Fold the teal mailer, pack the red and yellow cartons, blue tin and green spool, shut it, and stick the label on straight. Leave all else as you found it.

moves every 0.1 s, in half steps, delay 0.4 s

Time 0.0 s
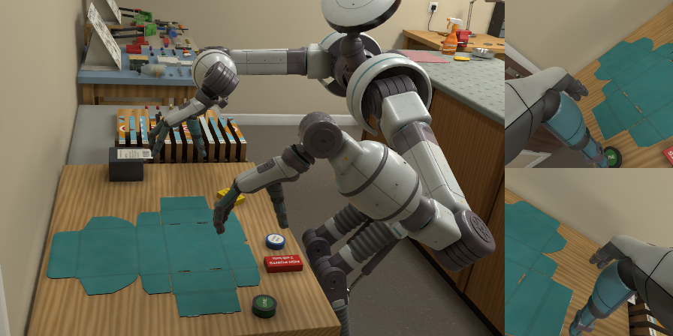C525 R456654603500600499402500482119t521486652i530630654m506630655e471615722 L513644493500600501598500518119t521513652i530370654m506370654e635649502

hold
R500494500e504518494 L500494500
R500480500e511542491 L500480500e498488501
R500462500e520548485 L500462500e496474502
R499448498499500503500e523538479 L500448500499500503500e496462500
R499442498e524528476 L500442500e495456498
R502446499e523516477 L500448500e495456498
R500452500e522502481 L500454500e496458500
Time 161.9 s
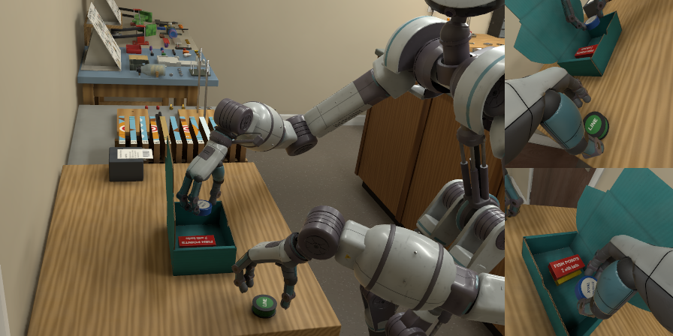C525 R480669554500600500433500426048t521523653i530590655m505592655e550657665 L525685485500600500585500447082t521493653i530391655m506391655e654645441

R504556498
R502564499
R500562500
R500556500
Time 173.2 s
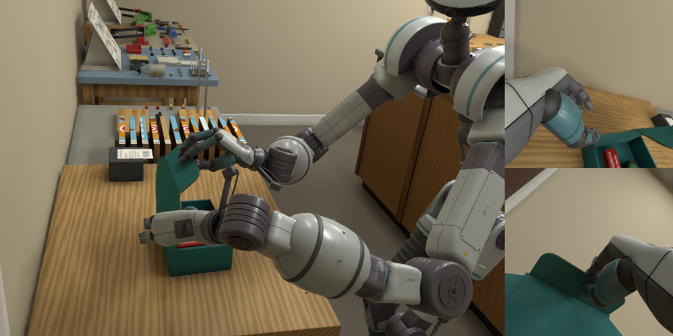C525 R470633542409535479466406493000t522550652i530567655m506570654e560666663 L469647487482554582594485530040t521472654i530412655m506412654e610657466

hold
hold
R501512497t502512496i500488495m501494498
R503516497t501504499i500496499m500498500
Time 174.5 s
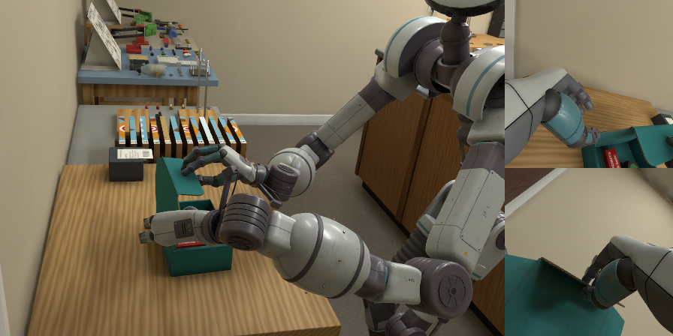C525 R472643542408534479467406492007t521546652i530574656m505574655e566670664 L469647487482554582594485530040t521472654i530412655m506412654e610657466

R547488518502498475500t500493501i500507498m501509499e502498519
R542476536494496472500i500503500e500490535
R527472551484494468500t500501500i500499502e501484552 L500500500
R514470562479492468500m500499500
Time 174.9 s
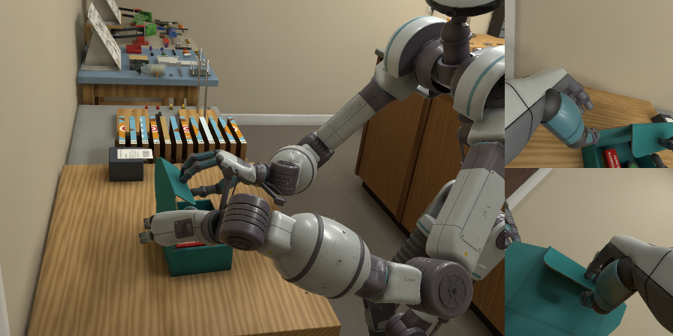C525 R474650542416550480451413489030t521534653i529586655m505584654e566670664 L469647487482554582594485530040t521472654i530412655m506412654e610656466

R510472561479490468500i500498501m500497501
R502474560479490468500m499496501
R495480559479490468500m499496501e493462569
R484488557482492469500e492458571
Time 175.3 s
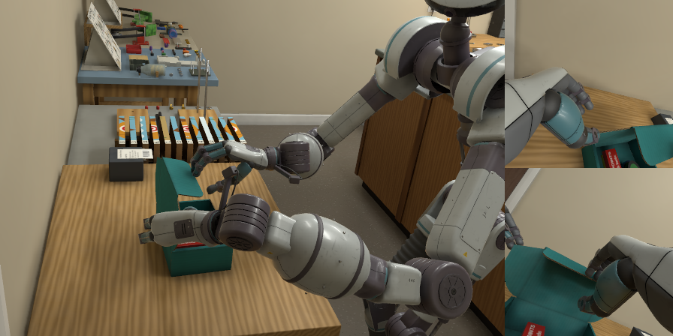C525 R482647547425563477438422489045t521527653i529591653m506594653e567669671 L469647487482554582594485530040t521472654i530412655m506412654e610656466

R471492559482492469500e493454569
R464494557479492468500e496452570
R462498558479490468500e498450569
R462500558480490469500e499448566
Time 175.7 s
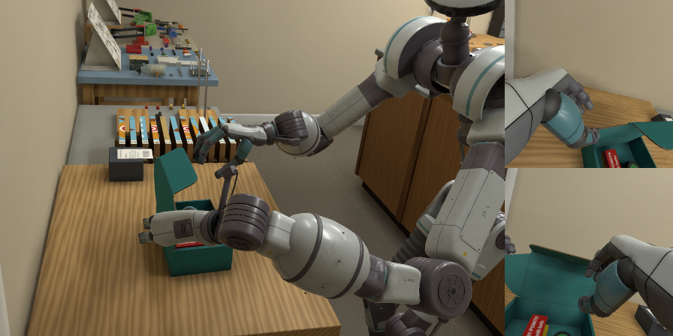C525 R484641560446574460420440496041t521528653i529589655m506590654e567663685 L469647487482554582594485530040t521472654i530412655m506412654e610657466

R461498556480490469500e498446564
R458502554479492468500e496446554
R453504547479492468500e493450543
R444506538477492468500e486456528
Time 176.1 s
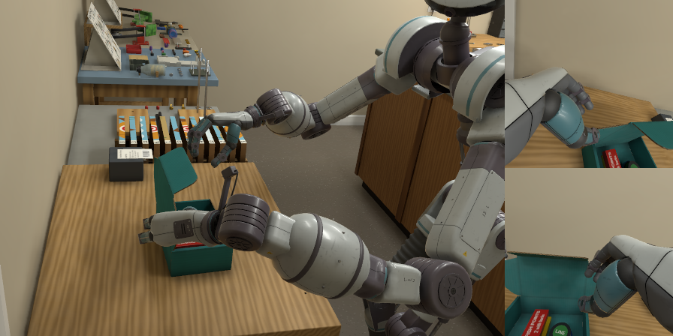C525 R479640570464577448410456498040t521528653i529589655m505589654e566653700 L469647487482554582594485530040t521472654i530412655m506412654e610657466

R439510529478490470500e476466511
R432516515480490469500e467480490
R425518503479492468500e459490468
R421520495479492468500
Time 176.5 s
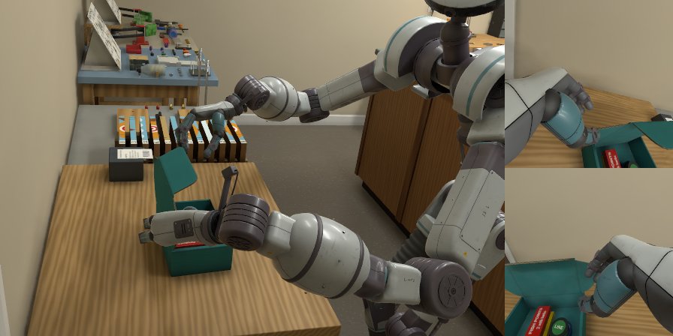C525 R470640582488574433402480496040t521528653i529589655m505588654e565642711 L469647487482554582594485531040t521472654i530412655m506412654e610656466

R425522494481492471500
R454516494488496483500
hold
R501498502500502500500
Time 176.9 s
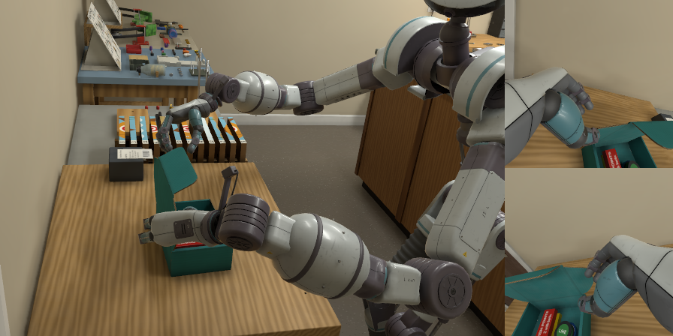C525 R457642586508563423400501490040t521528653i529589655m505588654e558637709 L469647487482554582594485531040t521472654i530412655m506412654e610657466

hold
R502500499500500500500
hold
R497502497501498502500i500498500m500498500 L503502501501498502500t500497500i500503500m500501500
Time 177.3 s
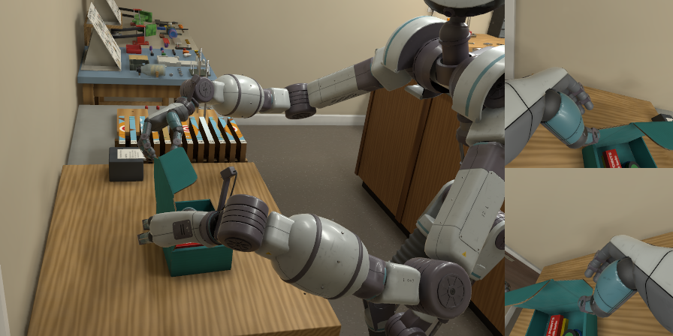C525 R447645584520553418402514486040t521528653i529589655m505588654e552638701 L468647487482554582594485530040t521472654i530412655m506412654e610656466

R483500497497492512500t500504500i500495500m500495500 L520500506498492514500t500494500i500506500m500505500
R472502491493484523500m500495500 L538500512493484525500i500506500
R476510480492484521500t500504500i501495500m500495500 L536506521493484525500t500495500i500506500m500505500
R488516468496490515500t500503500i501495500m500495500 L517512529497490517500t500495500i500506500m500505500
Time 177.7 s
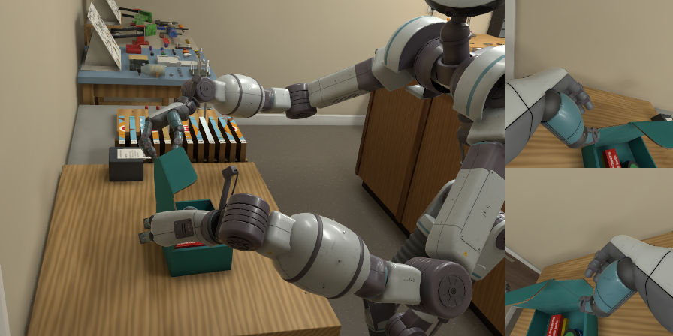C525 R447645584519553418402514486040t521528653i529589655m505588654e552638701 L469647487482554582594485530040t521472654i530412655m506412654e610656466

R500524461t500503500i500495500m500495500 L496524537500496509500t500495500i500506500m500505500
R506530458t500503500i500495500m500495500 L485528540t500495500i500507500m500505500
R507524466t500504500i500495500m500495500 L484524533500500500500t500495500i500507500m500505500
R506514478t500504500i500495500m500495500 L489516525t500495499i500507499m500505500
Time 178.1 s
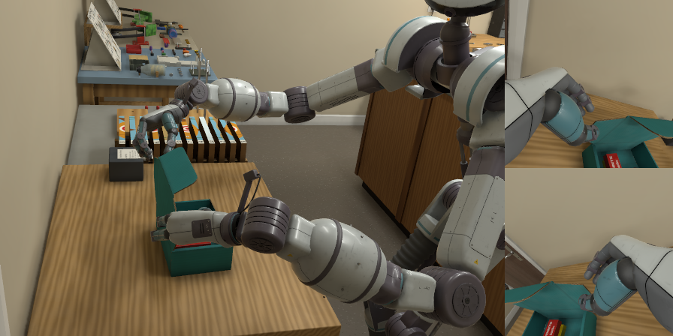C525 R443646582520553418403502477031t521532653i530584655m506583655e551641696 L474647489468554578592498539028t521466654i530419655m506417654e621664469

R505504491t500504500i500495500m500495500 Lt500495499i500507499m500505500
Rt500504500i500495500m500495500 Lt500495500i500506500m500505500
Rt500504500i500495500m500495500 Li500499500m500505500
R500500500500502500500t500504500i500494500m500495500 L501500502500498500500t500497500i500498500m500505500
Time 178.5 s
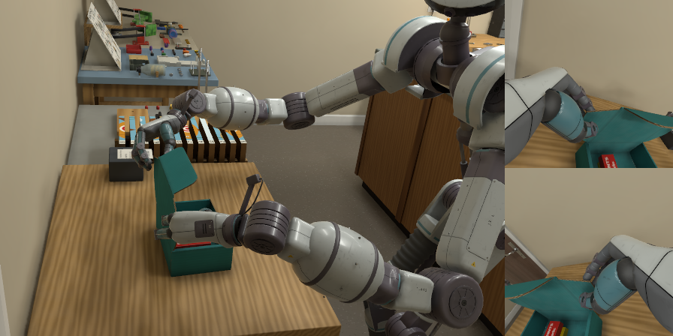C525 R443651574520553418403499475021t521535653i530577655m506577655e550644691 L471652497465553577591502541015t522460654i530427655m506423654e622668474

R503502501499512498500t500504500i500494500m500494500 L503502503500488500500t499500500m500505500
R508502503501526497500t500504500i500495500 L507500506501476497500t500498499i500503499m500500499
R512500503501534497500t500504500m500499499 L510500509501466497500t501491497i500507498m500501498e519536548
R513496501501538497500t500502500i500497499m500498499 L513496510501462497500t502485495i500510497m500503498e518542564
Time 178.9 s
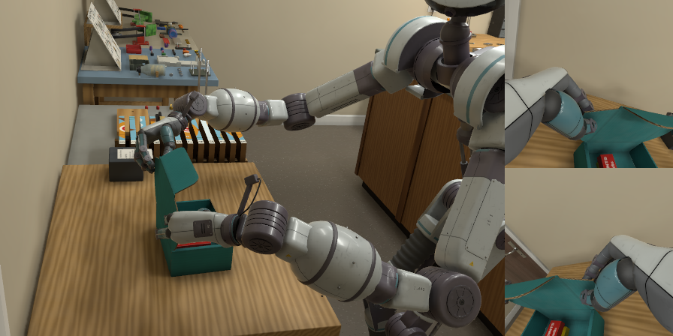C525 R444651573520553418403499476011t522540653i530572655m506571655e550644690 L471653498464553577591502541004t522455653i530433655m506429655e621669475

R514500498501540497500t501508498i500494498m501495498 L513498510501460497500t502484495i499509497m500506498
R514498496503540497500t502513495i499491496m501492496 L510496509501460497500m500507497
R515500495503540497500t502516494i499491496m501491496 L510498513500460496500i499509496
R517498495504540498500t502516495i499490496m500490496 L512498517500460496500t503486495e497526573
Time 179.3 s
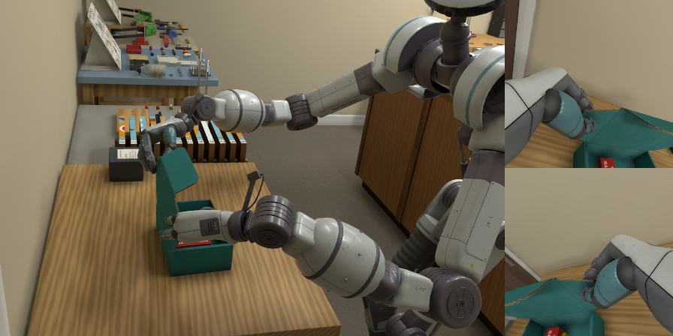C525 R445652574508553416400500491002t522544653i530565655m505567655e554646694 L472653498454553571584501554001t521453653i530434654m506431654e624673480

R520498496504540498500 L513500519500460496500e503514540
R520496491503540497500m501490496 L511498519500460496500e499506518
R522498486503540497500 L511496524498460496500e492502512
R525498482503540497500 L510498528498460496500e485498511
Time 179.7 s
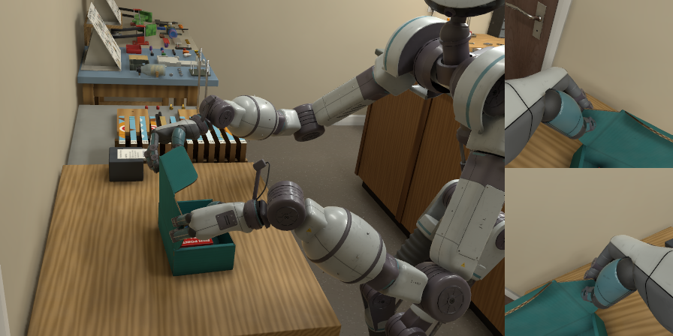C525 R447651573486554417402503518000t521545653i530562654m506567655e561656690 L473653499437554556566498575000t521452653i529434654m505430655e626681496

R528498479504540498500 L508498534498462496500e477498517
R529496476504536498500 L505496537500464496500e469496520
R528500470504530498500 L504498540499470498500e467494515
R527498466502522499500 L502498543499478498500e469490503
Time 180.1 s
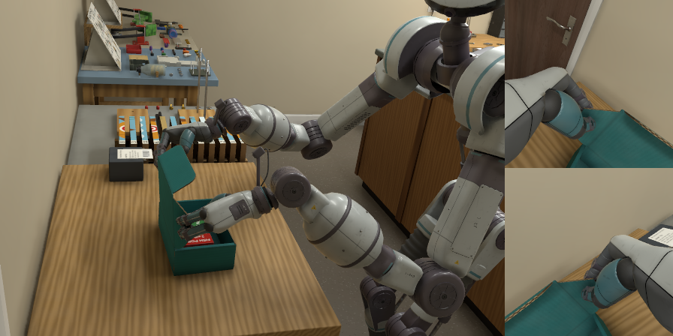C525 R450651573464556425411504545000t521546653i529563654m506566656e567667678 L476653502425556536542497591000t521451652i529434654m505430655e627683502

R524502461502512499500m500495497 L495502544499488498500e472488491
R518500461 L491498539i500512496m501503499e475488493
R510502474 L492500526
R506502484
